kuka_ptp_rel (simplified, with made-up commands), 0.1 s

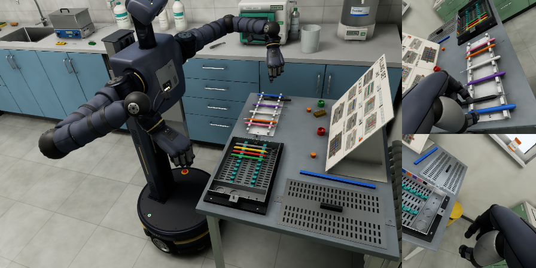R joints 102 88 -78 118 83 -79 30, 460 -400 1083, 0 0 -100, 100 1 0, 5, tips 15 32 124, 15 62 125, 6 43 74, -10 40 66, -22 39 59. L joints 80 80 -73 108 111 -68 -37, 460 329 986, -2 2 -100, -48 88 3, 6, tips 15 -32 125, 16 -62 126, 6 -43 74, -10 -40 66, -21 -39 60. Torso joints 654. Base. Camera 913 -904 1707, -47 63 -61, 85 51 -13

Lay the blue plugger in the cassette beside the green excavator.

R: PTP_REL {A1 0.44, A2 -0.29, A3 0.39, A4 -0.32, A5 0.37, A6 -0.73, A7 -0.12}
R: GRIP(5.3)
L: PTP_REL {A1 1.50, A2 -0.83, A3 -2.04, A4 -1.14, A5 1.70, A6 -0.84, A7 -4.02}
L: GRIP(6.0)
SET_torso({t1 -4.5})
